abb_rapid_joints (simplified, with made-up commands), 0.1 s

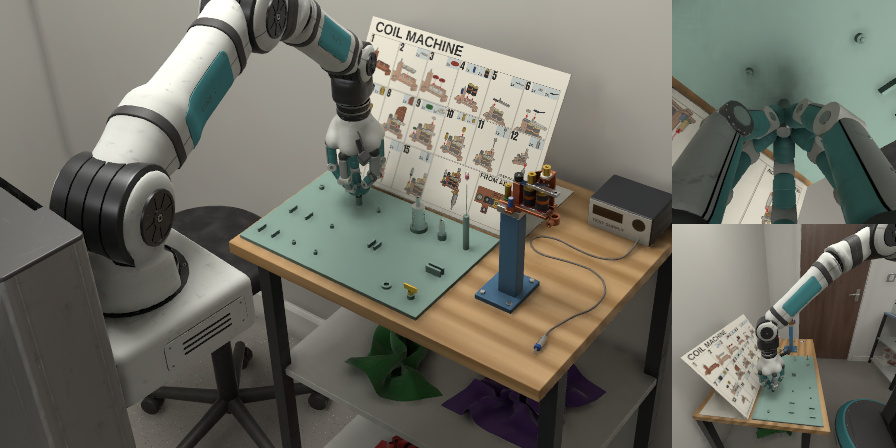R joints -21 69 62 0 48 -69, 688 249 44, 0 0 -100, 0 100 0, 10, tips 0 -12 147, 12 -4 147, 8 11 147, -8 11 147, -13 -4 147. Torso joints 789. Base. Camera -444 -944 1162, 54 60 -59, 71 -70 -6
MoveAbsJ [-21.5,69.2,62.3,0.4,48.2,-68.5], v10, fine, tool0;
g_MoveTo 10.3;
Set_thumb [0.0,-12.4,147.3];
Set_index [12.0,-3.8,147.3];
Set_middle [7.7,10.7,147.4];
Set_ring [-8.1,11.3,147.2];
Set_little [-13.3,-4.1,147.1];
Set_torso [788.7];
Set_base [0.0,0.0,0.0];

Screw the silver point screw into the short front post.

MoveAbsJ [-21.5,69.3,62.3,0.4,48.2,-68.5], v10, fine, tool0;
g_MoveTo 0.0;
Set_thumb [0.0,-7.4,144.3];
Set_index [5.0,-1.8,143.3];
Set_middle [3.7,4.7,143.4];
Set_ring [-4.1,5.3,143.2];
Set_little [-7.3,-2.1,143.1];
Set_base [-0.2,0.2,0.0];
